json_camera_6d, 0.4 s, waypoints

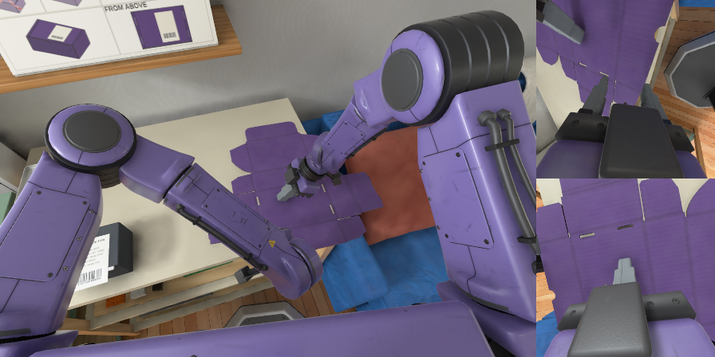R 44 52 714, -49 56 67, -21 -82 53, 0. L 20 165 607, -10 10 99, 19 98 -8, 60. Base. Head -6 57. Camera 1427, 0 -55 -84
{"right": {"position": [0.044, 0.052, 0.714], "rotation": [-0.845, -0.122, -0.521, -0.208, -0.823, 0.529], "gripper": 0.000}, "left": {"position": [0.020, 0.165, 0.607], "rotation": [0.977, -0.177, 0.116, 0.186, 0.980, -0.076], "gripper": 0.060}, "base": [0.000, 0.000, 0.000], "head": [-0.105, 0.996]}

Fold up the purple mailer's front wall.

{"right": {"position": [0.044, 0.056, 0.720], "rotation": [-0.847, -0.121, -0.517, -0.208, -0.821, 0.532], "gripper": 0.000}, "left": {"position": [0.035, 0.176, 0.622], "rotation": [0.976, -0.184, 0.120, 0.193, 0.978, -0.075], "gripper": 0.060}, "base": [0.000, 0.000, 0.000], "head": [-0.107, 0.994]}
